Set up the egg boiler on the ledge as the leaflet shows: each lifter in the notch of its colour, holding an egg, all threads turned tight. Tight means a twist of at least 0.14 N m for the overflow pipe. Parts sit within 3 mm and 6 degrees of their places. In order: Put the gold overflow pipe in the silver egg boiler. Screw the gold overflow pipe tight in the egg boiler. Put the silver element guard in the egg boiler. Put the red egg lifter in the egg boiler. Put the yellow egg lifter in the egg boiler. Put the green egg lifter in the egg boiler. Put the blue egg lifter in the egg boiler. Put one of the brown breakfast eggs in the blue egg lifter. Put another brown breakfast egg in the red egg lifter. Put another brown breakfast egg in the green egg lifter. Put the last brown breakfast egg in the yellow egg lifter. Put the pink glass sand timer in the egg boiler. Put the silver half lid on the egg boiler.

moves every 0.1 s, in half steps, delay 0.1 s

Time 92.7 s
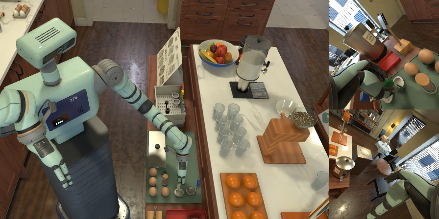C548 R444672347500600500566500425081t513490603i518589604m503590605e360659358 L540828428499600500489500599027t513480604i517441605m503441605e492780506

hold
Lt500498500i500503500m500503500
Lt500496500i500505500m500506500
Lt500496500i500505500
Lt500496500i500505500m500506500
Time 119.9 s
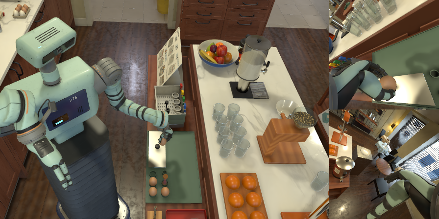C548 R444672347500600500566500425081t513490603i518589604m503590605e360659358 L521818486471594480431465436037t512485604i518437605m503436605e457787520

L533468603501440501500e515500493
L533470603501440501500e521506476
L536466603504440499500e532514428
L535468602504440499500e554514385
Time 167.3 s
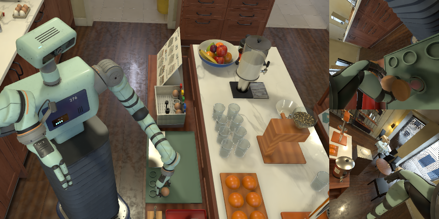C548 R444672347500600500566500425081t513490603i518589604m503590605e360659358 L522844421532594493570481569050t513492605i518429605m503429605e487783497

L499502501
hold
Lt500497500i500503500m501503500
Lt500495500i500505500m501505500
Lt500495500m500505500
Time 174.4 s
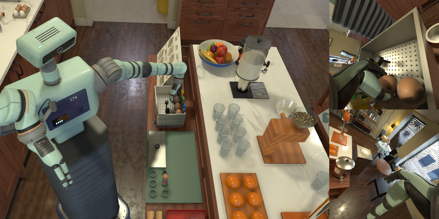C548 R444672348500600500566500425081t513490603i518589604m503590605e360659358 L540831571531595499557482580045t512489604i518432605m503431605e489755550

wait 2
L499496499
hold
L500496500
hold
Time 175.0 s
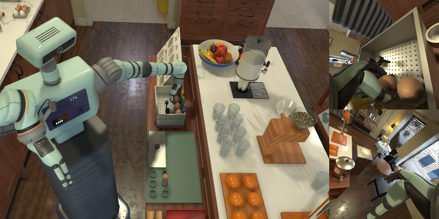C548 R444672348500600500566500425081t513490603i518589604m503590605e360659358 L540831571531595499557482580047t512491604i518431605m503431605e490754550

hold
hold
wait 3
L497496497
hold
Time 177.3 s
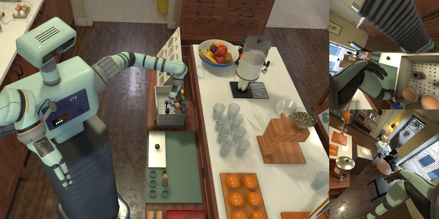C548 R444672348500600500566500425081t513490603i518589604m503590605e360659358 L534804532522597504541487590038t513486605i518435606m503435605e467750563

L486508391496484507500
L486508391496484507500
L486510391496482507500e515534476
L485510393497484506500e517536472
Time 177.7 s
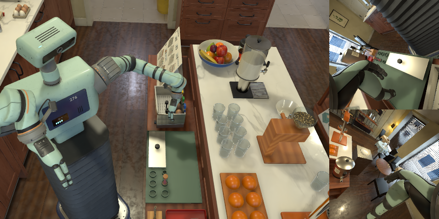C548 R444672348500600500566500425081t513490603i518589604m503590605e360659358 L532807509516599506529490595038t513486605i517435606m503435605e470755559

L485510393497484506500e521536467
L488508393496484507500
L488508393494484506500
L486510394494484506500
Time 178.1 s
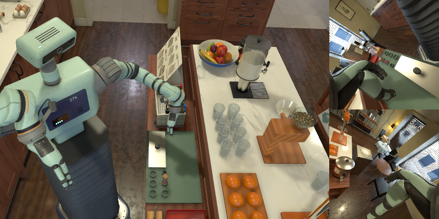C548 R444672347500600500566500425081t513490603i518589604m503590605e360659358 L529810485511599506518493598038t513486605i517435606m503435605e475763551

L485510393494484506500e525542446
L485508393496484507500e522546438
L486508394496484507500
L486510394496484504500
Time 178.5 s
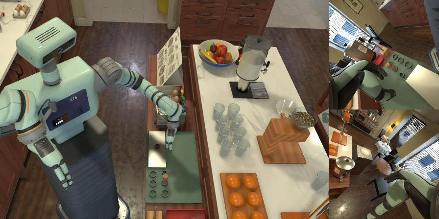C548 R444672347500600500566500425081t513490603i518589604m503590605e360659358 L526813462505600504506496600038t513486605i517435606m503435605e481772538

L486510394496484504500
L486514397494484506500e506540422
L488530412494486503500e491540427
L491546432496490501500e482532438
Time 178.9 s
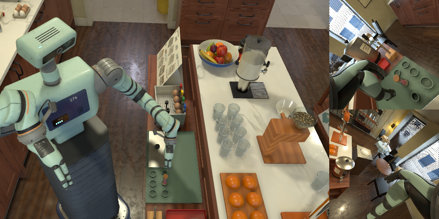C548 R444672347500600500566500425081t513490603i518589604m503590605e360659358 L523818440501600501494499600038t513486605i517435606m503435605e483780522

L491550460
L494544486497498500500
L497526500
L499508501
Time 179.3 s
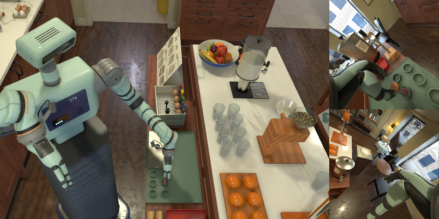C548 R444672347500600500566500425081t513490603i518589604m503590605e360659358 L522827434500600500492500600038t513486605i517435606m503435605e480783516

hold
hold
L499496501
hold
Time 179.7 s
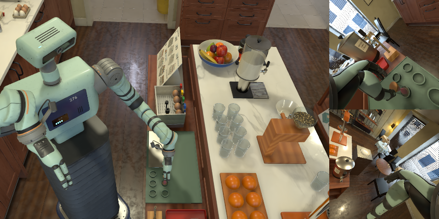C548 R444672347500600500566500425081t513490603i518589604m503590605e360659358 L523827434500600500492500600038t513486605i517435606m503435605e480783516

L499506504
L500522506
L500532506
L499532504
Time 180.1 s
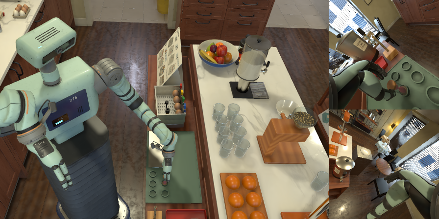C548 R444672347500600500566500425081t513490603i518589604m503590605e360659358 L523831435500600500492500600038t513486605i517435606m503435605e479783516

L499524501
L499508501
hold
Lt500497500i500503500m500503500
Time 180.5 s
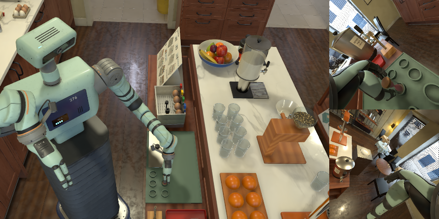C548 R444672347500600500566500425081t513490603i518589604m503590605e360659358 L523835435500600500492500600038t513486605i517435606m503435605e478784515

Lt500495500i500505500m500505500
Li500506500
Lt500496500i500506500m500505500
Lt500496500i500506500m500505500
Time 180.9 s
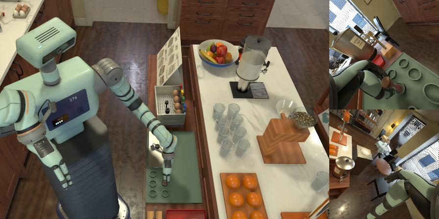C548 R444672347500600500566500425081t513490603i518589604m503590605e360659358 L523835435500600500492500600028t513481605i517441606m503440605e478784515

Lt500496500i500506500m500505500
Lt500496500i500506500m500505500
Lt499500500i500501500m500505500
Lm500505500
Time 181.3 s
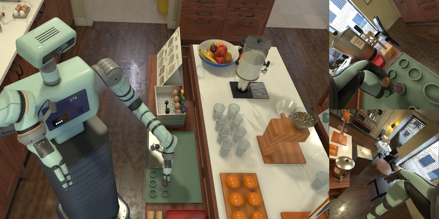C548 R444672347500600500566500425081t513490603i518589604m503590605e360659358 L523835435500600500492500600022t513480605i517445606m503446605e478784515

Lt500498499i500502499m500501500
L499498501t501492499i500507499
Lt501488498i500509498m500501499
Lt501486497i500510498m500503499
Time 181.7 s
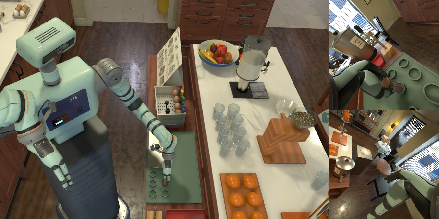C548 R444672347500600500566500425081t513490603i518589604m503590605e360659358 L523835435500600500492500600020t513479605i518446606m503447605e478784515

Lt501489497i500508497
Lt501491498i499507498m500502499
hold
hold
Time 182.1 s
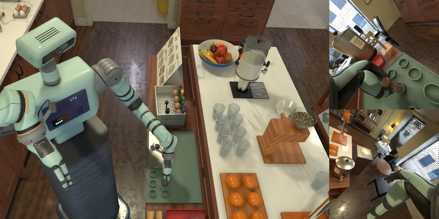C548 R444672347500600500566500425081t513490603i518589604m503590605e360659358 L523835435500600500492500600020t513479605i518446606m503447605e478784515

hold
hold
L499498504
hold
hold
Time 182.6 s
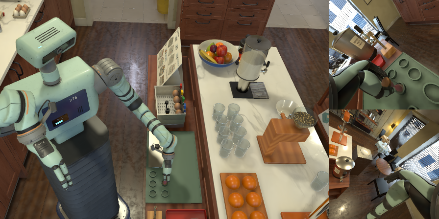C548 R444672347500600500566500425081t513490603i518589604m503590605e360659358 L523835436500600500492500600020t513479605i517446606m503447605e478784515

hold
L499472501
L500444503e507496510
L499424510500498500500e511492517
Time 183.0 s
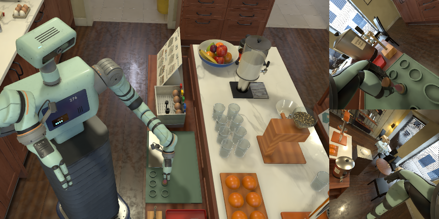C548 R444672347500600500566500425081t513490603i518589604m503590605e360659358 L523830436500600500492500600020t513479605i517446606m503447605e479783517

L497412520500496500500t501490497i500508497e516484530
L496414538500494500500t502489497i500509497m500503499e512478542
L496424558500490500500t502488497i500510497e500474557
L495444579500486500500e485474569
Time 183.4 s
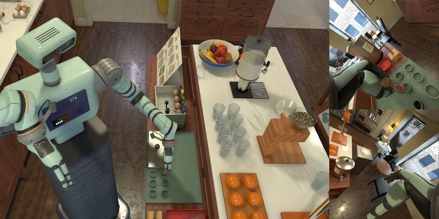C548 R444672347500600500566500425081t513490603i518589604m503590605e360659358 L523812444501600500487500599019t513479604i518447606m503447605e481779526

L494462595500484503500e468472575
L495474602500484503500e454470575
L495480605500484500500e445466573
L494484606500482500500e438464568
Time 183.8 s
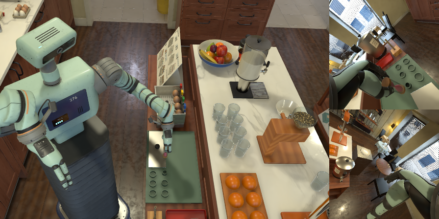C548 R444672347500600500566500425081t513490603i518589604m503590605e360659358 L522806465500600500475501597019t513479604i518447606m503447605e471772543

L494486606501482501500e435464560
L494486606501482501500
L494486606501482499500
L495484605501482499500
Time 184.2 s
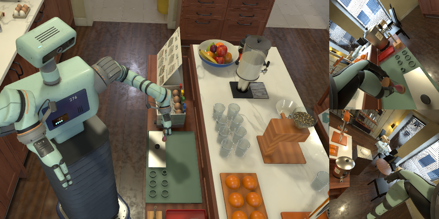C548 R444672347500600500566500425081t513490603i518589604m503590605e360659358 L521803489500600500461500592019t513479604i518447606m503447605e456764555

L494484603501482501500e438464532
L494486603501482501500
L495486605500482500500
L495484605501482499500
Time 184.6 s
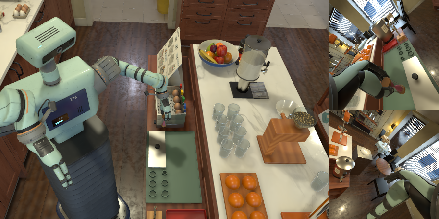C548 R443672348500600500566500425081t513490603i518589604m503590605e360659358 L520800512500600499449500586019t513479604i518447606m503447605e443755561

L495484602501482499500e455476509
L494484603501482501500e460498495
L494486603501482501500e467512485
L495486602503482500500e476510487
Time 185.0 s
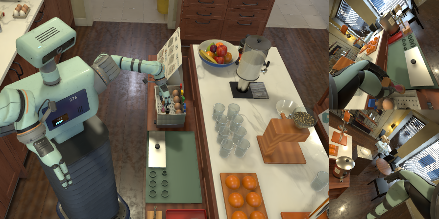C548 R443672348500600500566500425081t513490603i518589604m503590605e360659358 L519797536500600500438500578019t513479604i518447606m503447605e434753561

L495484602503482500500e487508490
L497486603500482500500e496506496
L495486602500482500500e501494504
L495486602501482501500e507488510
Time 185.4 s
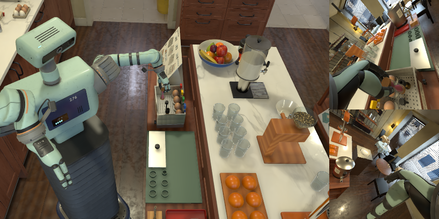C548 R443672348500600500566500425081t513490603i518589604m503590605e360659358 L518794559501600499428501569019t513479604i518447606m503447605e432754560

L497484603503482500500e517498506
L497486603503482500500e523500505
L497492598501482501500
L497510592501482501500
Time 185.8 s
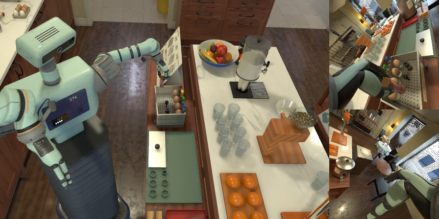C548 R443672348500600500566500425081t513490603i518589604m503590605e360659358 L517792579501600499420501560019t513479604i518447606m503447605e435753561

L498530582503484500500
L498550559503488500500
L500564537
L502560518504496501500
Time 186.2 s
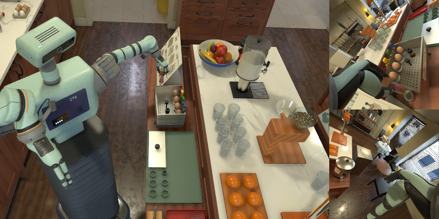C548 R443672348500600500566500425081t513490603i518589604m503590605e360659358 L516802597501600499414501551019t513479604i518447606m503447605e445754562

L500548503
L501526496
Lt502490498i499509497m501502499
Lt502491498i499508497
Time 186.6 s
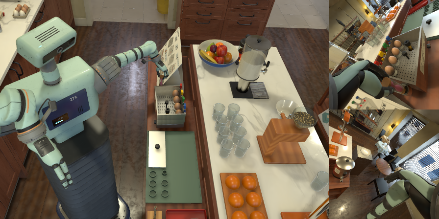C548 R444672348500600500566500425081t513490603i518589604m503590605e360659358 L516809597500600500414500550019t513479604i518447606m503447605e447756561

L497496497i499508498
Li499507498
L500500494
L500504492
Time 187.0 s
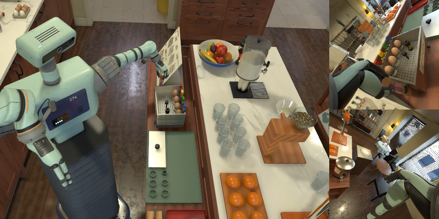C548 R443672348500600500566500425081t513490603i518589604m503590605e360659358 L516810597500600500414500550020t514479605i518446606m504447605e447757561

L499508493
L499512496
L500518497
L501524499
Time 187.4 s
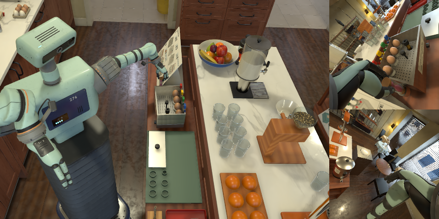C548 R443672348500600500566500425081t513490603i518589604m503590605e360659358 L516813596500600500414500550020t514479605i518446606m504447605e447758560

L500526497
L499524499
L499512499
hold
